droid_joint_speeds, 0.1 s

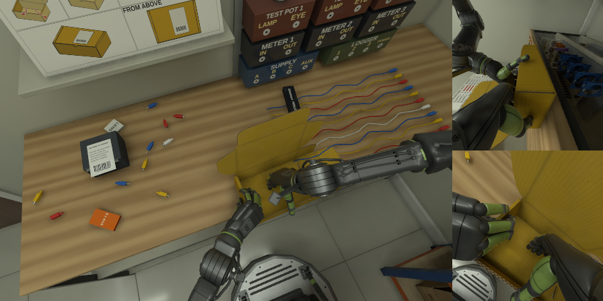R joints 83 27 -106 104 63 -65 81, 420 -38 833, -35 4 -94, 93 12 -34, 91, tips 14 -13 122, 20 94 126, 3 93 124, -12 93 121, -28 93 108. L joints 9 38 -39 116 -139 27 125, 446 67 839, 76 -16 -63, -3 96 -28, 8, tips 12 -36 122, 21 -57 126, 4 -60 126, -13 -62 122, -29 -53 110. Torso joints 418. Base. Camera 309 168 1539, 41 -13 -90, -34 -94 -1

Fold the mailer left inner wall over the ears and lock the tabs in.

[0.00, 0.00, 0.00, 0.00, 0.00, 0.00, 0.00, 0.21, 0.000, 0.000, 0.000, 0.000, 0.000, 0.000, 0.000, 0.000, 0.000, 0.000, 0.000, 0.000, 0.000, 0.000, 0.000, 0.00, 0.00, 0.00, 0.00, 0.00, 0.00, 0.00, 1.00, 0.000, 0.000, 0.000, 0.000, 0.000, 0.000, 0.000, 0.000, 0.000, 0.000, 0.000, 0.000, 0.000, 0.000, 0.000, 0.000, 0.000, 0.000, 0.00]
